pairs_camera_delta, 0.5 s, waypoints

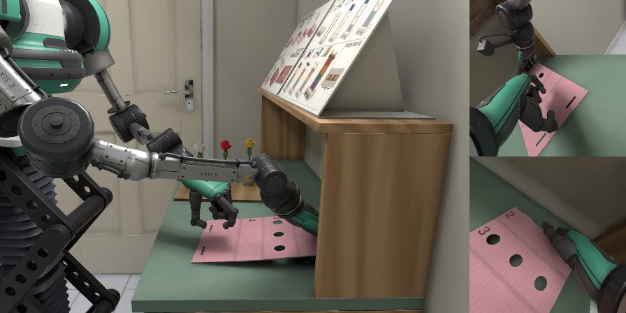R 141 195 730, -7 89 46, 98 -2 20, 0, tips 64 96 80, 23 80 105, 4 84 111, -13 78 106, -31 68 91. L -41 158 762, 18 97 16, -87 8 49, 26, tips 17 -18 106, 16 -75 108, 7 -44 74, -10 -40 66, -21 -39 59. Base. Camera 1136, 1 -97 -24

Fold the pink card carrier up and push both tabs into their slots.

R: position x=+0 y=+0 z=+0 thumb thumb_x=+0 thumb_y=+0 thumb_z=+0 index index_x=+0 index_y=+1 index_z=+0 middle middle_x=+0 middle_y=+0 middle_z=+0 ring ring_x=+0 ring_y=+0 ring_z=+0 little little_x=+0 little_y=+0 little_z=+0 | L: position x=-13 y=+0 z=-4 rotation rx=-1.0 ry=-6.0 rz=-1.0 grip=+1 thumb thumb_x=+1 thumb_y=+1 thumb_z=+1 middle middle_x=+0 middle_y=-1 middle_z=-1 ring ring_x=+0 ring_y=+0 ring_z=+0 little little_x=+0 little_y=+0 little_z=+0 | base forward=+0 left=+0 turn_left=+0.0
